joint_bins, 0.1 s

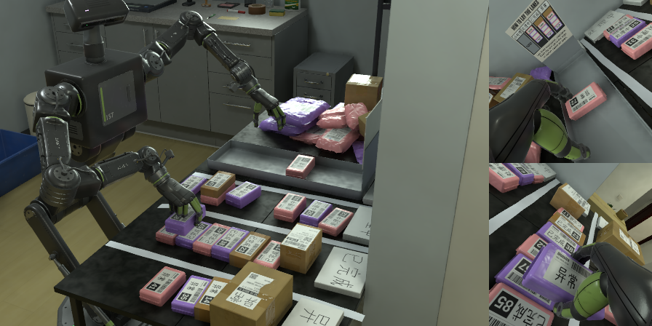R joints 64 42 -93 125 21 -78 85, 423 -102 96, 7 1 -100, 99 10 7, 64, tips 15 7 125, 24 86 125, 7 86 125, -10 43 56, -22 42 51. L joints 29 108 -54 117 62 -25 43, 388 479 182, 8 1 -100, -99 -8 -8, 84, tips 15 3 124, 24 -96 126, 7 -96 125, -10 -40 66, -21 -39 60. Torso joints 412. Base. Camera 1403 -1342 1073, -47 76 -45, 86 52 -2

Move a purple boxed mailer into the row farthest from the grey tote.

127 145 127 132 127 140 124 131 128 128 128 128 128 128 128 128 128 128 128 128 128 128 128 128 128 128 128 128 128 128 224 128 128 128 128 128 128 128 128 128 128 128 128 128 128 128 128 128 128 128
